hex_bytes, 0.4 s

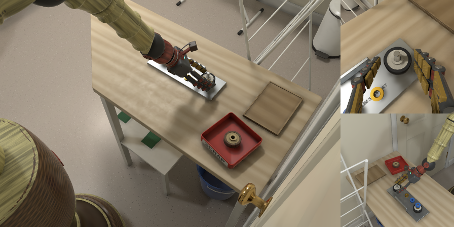R 102 872 746, 66 74 15, 22 0 -98, 70. Camera 926, -3 83 56, 100 3 0

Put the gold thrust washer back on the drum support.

8DF7FB7068008008007D4
